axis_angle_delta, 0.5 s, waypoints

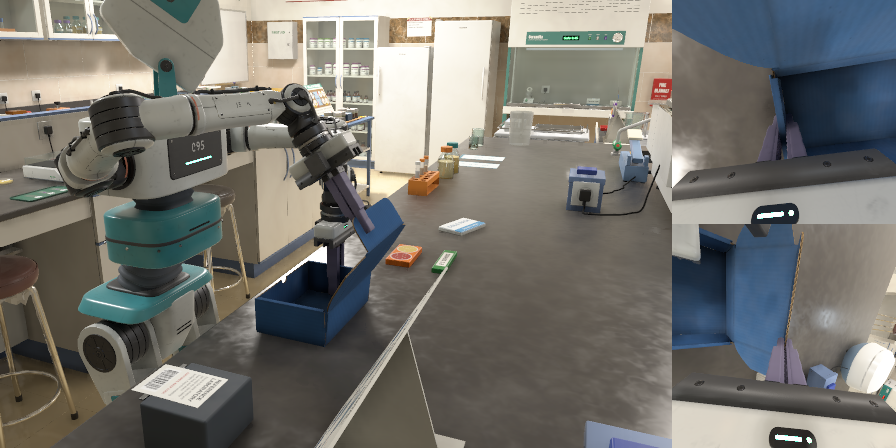R 606 -148 231, 56 -1 -83, 83 -3 56, 2. L 476 30 18, 0 0 -100, -3 -100 0, 9. Base. Camera 938 -1097 544, -36 89 -29, 93 38 0

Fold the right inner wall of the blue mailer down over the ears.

right position: 2.6 -0.2 -4.8; rotation: -0.05 -1.00 -0.03 19.8; gripper: 0.0
left position: 0.0 0.1 -0.3; rotation: 0.48 0.66 -0.58 0.5; gripper: 0.0
